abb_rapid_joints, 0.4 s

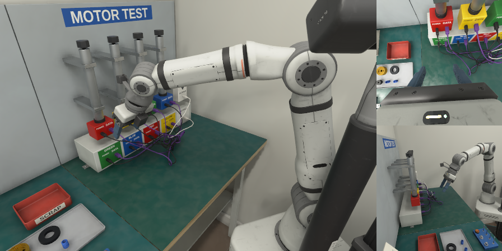R joints -60 11 92 -18 49 35, 398 483 243, 43 29 -86, 55 -84 -1, 70. Torso joints 329. Base. Camera -268 484 616, 83 -26 -49, -30 -95 0
MoveAbsJ [-60.0,11.2,92.3,-17.5,49.3,35.0], vmax, fine, tool0;
g_MoveTo 69.7;
Set_torso [328.6];
Set_base [0.0,0.0,0.0];

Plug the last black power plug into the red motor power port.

Stop;
